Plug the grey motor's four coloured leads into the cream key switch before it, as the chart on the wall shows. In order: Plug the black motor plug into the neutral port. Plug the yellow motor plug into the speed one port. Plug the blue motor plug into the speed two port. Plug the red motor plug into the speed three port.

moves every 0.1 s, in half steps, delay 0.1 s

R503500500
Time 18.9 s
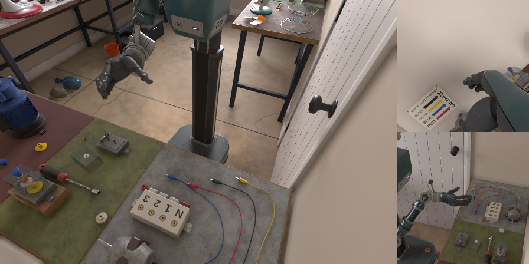C548 R455588369543512411411488455096t515488623i521606624m504606625r487607622l472604602e429641480

Rm500498500
Ri498500500m500481499r500489501l500498501
Ri496500500m500456485r500458494l502476507
Ri495500500m502445462r502437467l506446496
Rm502458456r503449447l507439468
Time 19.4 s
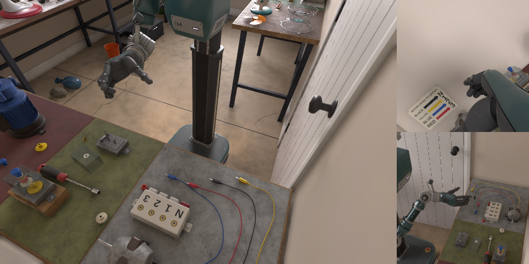C548 R454588369543512411411488455086t515488623i518605624m504573618r487578620l473590608e429641480

Ri498500500m502482468r502476456l505461455
Rr501496479l501489465
Rm500499494l500501483
Rm500500496r500500498
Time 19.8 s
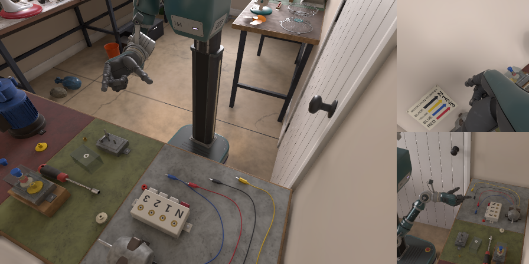C548 R454588369543512411411488455072t515488623i516605624m506544578r490539571l478539564e429641480

Rr500501496l501500497 B499502504
B496507515
Rr500500498 B492514530
Rr500500499 B488521545
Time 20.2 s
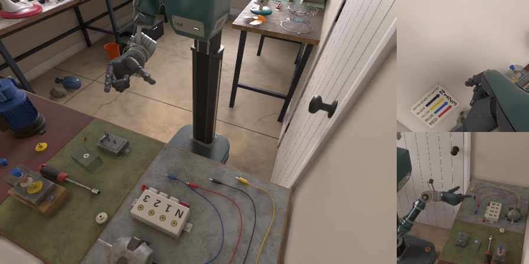C548 R458588368546512412412488453072t515488623i516605624m506544575r490540567l479539560e430641479

B485527558
B482531568
B480534574
B479535577
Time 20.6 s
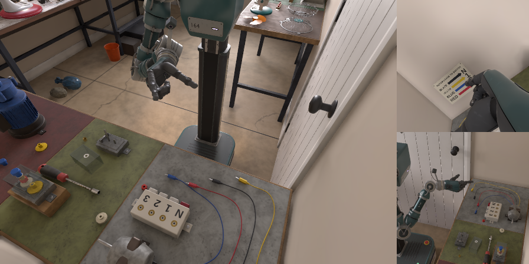C548 R492588362560512421422488439072t515488623i516605624m506544575r490540566l479539560e443641468

B479535577
B480533575
B482530568
B484526559
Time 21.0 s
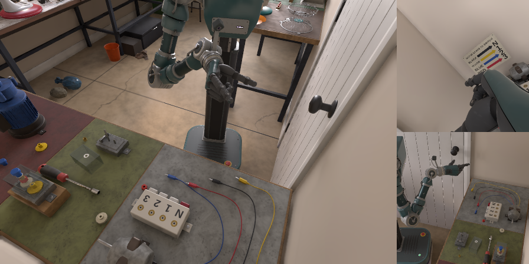C548 R534588363575512435436488424072t515488623i516605624m506544575r490540566l479539560e464641455

B488521546
B492515532
B496508517
hold
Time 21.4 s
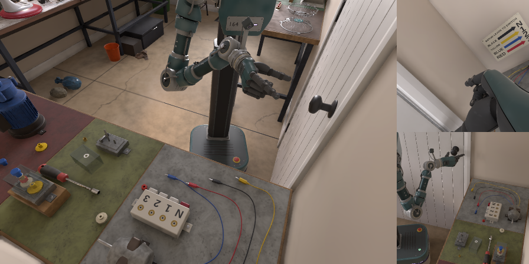C548 R558588367583512445446488417072t515488623i516605624m506544575r490540566l479539560e479641450

hold
hold
hold
hold
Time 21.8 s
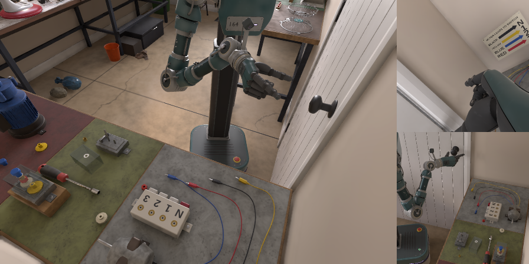C548 R557588367583512445446488416072t515488623i516605624m506544575r490540566l479539560e479641450

hold
hold
hold
R488498482500508513500t500503501i500497501
R471496461503516526500t500509501i500492501
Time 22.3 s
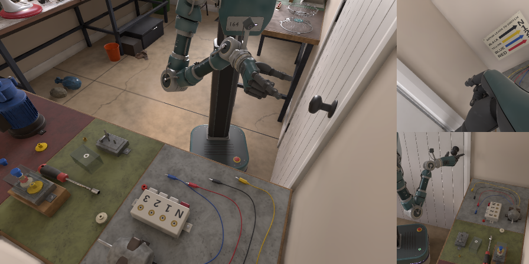C548 R558588367583512445446488416072t515488623i516605624m506544575r490540566l479539560e480641450

R461494449504520533500t500511501i500489501
R460496450505520535500t500511501i500488500e487470439
R460496453506520536500t500509497i499487491e485468440
R458496454508518535500t500511491i500487485e486466444
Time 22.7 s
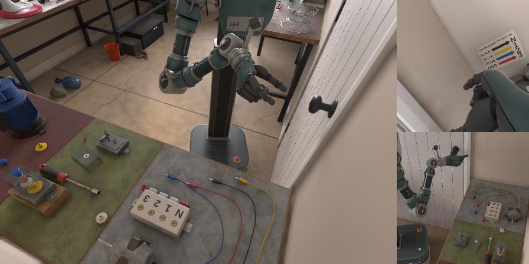C548 R550588358572529436440479423055t515499624i516593625m506544575r490540566l479539560e478637440

R458498457508518535500t500512485i501489484e490466449
R456500458510518535500t500510485i501490490e490466452
R459502461510518535500t501511490i501490496e489464455
R460502463512516534500t502512495
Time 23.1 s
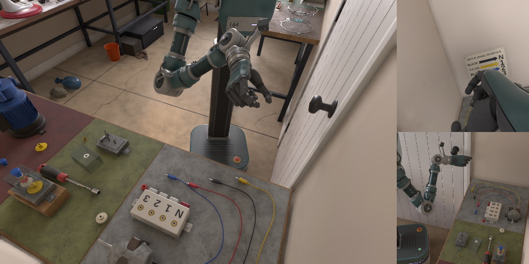C548 R540589348553548431437468429032t516514611i516577608m506544575r490540566l479539560e475630429

R460506466515516534500t501510498i500495500
R459508469516516536500t500502499i500496500
R463512473518514535500t500499500
R464514475518512532500t500499500i500498500
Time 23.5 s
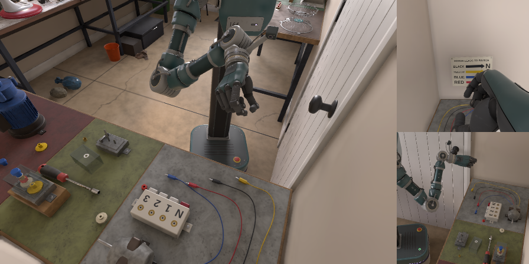C548 R531591341532566432438460433017t517525606i517569608m506544575r490540566l479539560e474623421

R467516478518512532500t500503500
R468520479519512533500t500501499i500498499l500500499
R472524481521512532500t500506498i501493497m500500497r500500497l500500498e496470475
R473526483522510531500t500501500i500499500m500500499r500500499l500500499
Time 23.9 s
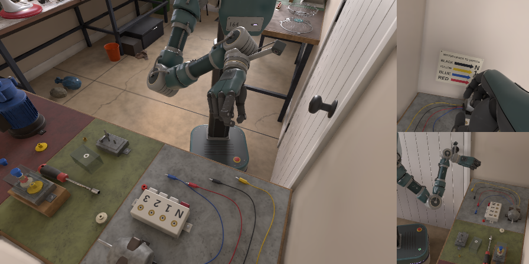C548 R522595336509579440442455432015t517525606i517567608m506544574r490540566l479539560e473617416

R476530486524510530500t501506499i501495499m500500498r500500498l500500499
R480532488527508530500t500499501i499504501m500500502r500500501l500500501
R484536490527508530500i499503501
R488538492528508529500i499504501
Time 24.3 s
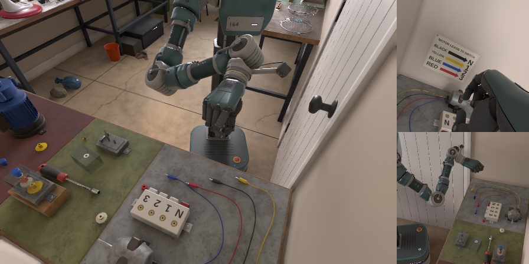C548 R516602333488588454447455428009t517529605i518563607m506544573r490540565l479539559e474612411

R491542495529506526500
R495542497529506526500
R496544498529504526500
R502546499530504525500
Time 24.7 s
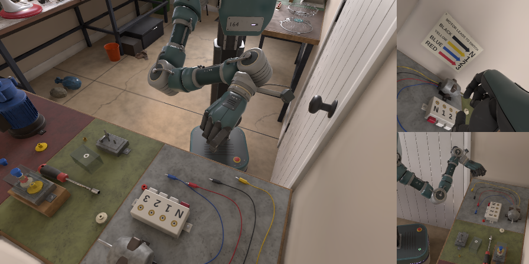C548 R513610332469591474451461422014t517527606i517567608m506544574r490540566l479539559e477609408

R504548502532504523500
R508548504532504523500
R512548506532502523500e542502492
R515546506532502521500e561522502
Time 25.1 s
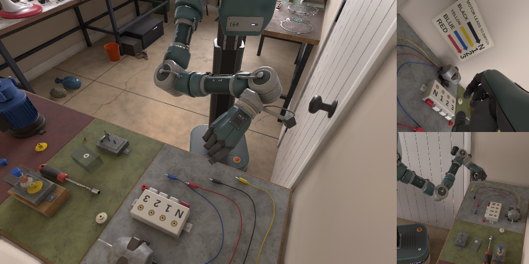C548 R512620333453588495455471416014t517527606i517567608m506544574r490540566l479539559e483608405

R516548507533502519500e573534511
R519550511533502519500e577530513
R522548511533500519500e572516509
R522544511532500518500e565506504
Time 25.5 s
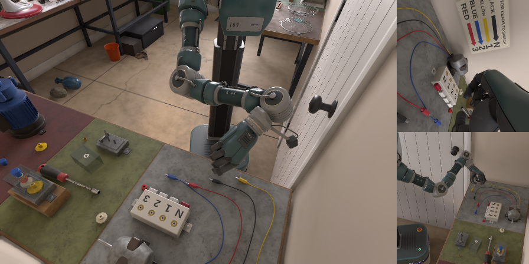C548 R515630335441579516456486411014t517527606i517567608m506544574r490540566l479539559e496613406

R515528509522500511500
hold
R501498502
hold
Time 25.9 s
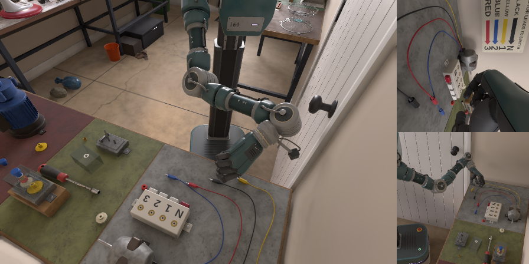C548 R518636336435571529457497410014t517527606i517567608m506544574r490540566l479539559e505614407

R501504502
R505536506492498499500
R506570511483494498500
R507590515480494498500
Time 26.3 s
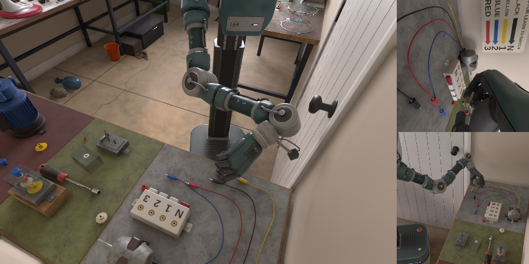C548 R518638336436572527457495410014t517527606i517567608m506544574r490540566l479539559e505615408

R506590513479494496500
R504578512481492495500
R503562507481492495500
R501544504487496497500
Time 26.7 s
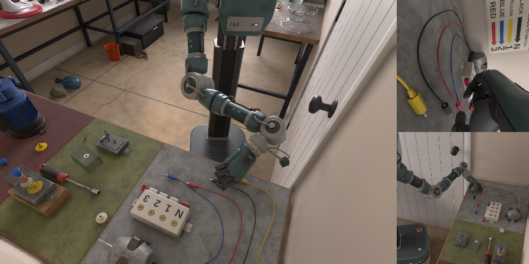C548 R519656338436576513462484409014t517527606i517567608m506544574r490540566l479539559e503624416

R503532503
R501516502
Rt501500501
hold
